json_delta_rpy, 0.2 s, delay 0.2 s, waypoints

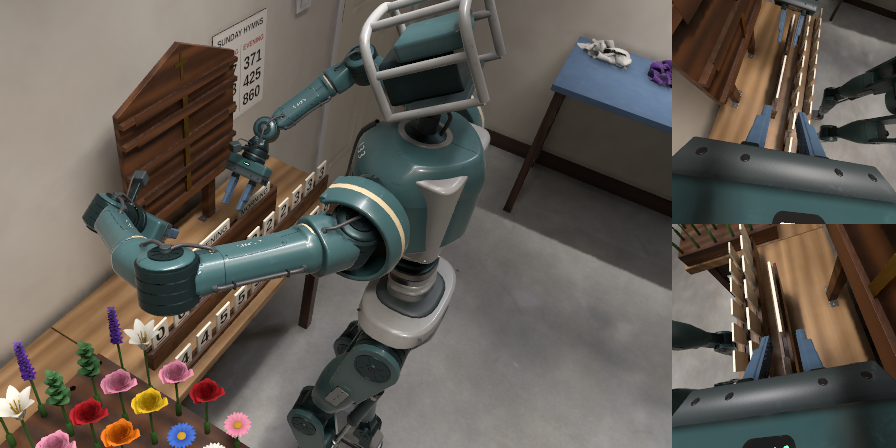R 480 -43 184, 0 69 -73, 100 -1 -1, 34. L 464 228 308, 0 -69 -72, -100 -1 1, 34. Base. Camera -184 901 1212, 27 -68 -68, -87 -47 13

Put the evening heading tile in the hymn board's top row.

{"right": {"position": {"x": -0.2, "y": 4.1, "z": -4.0}, "rotation": {"roll": 0.0, "pitch": -0.3, "yaw": 0.0}}, "left": {"position": {"x": 0.0, "y": -0.1, "z": 0.2}, "rotation": {"roll": 0.4, "pitch": -0.1, "yaw": -0.8}}, "base": {"forward": 0.2, "left": 0.2, "turn_left": 0.0}}
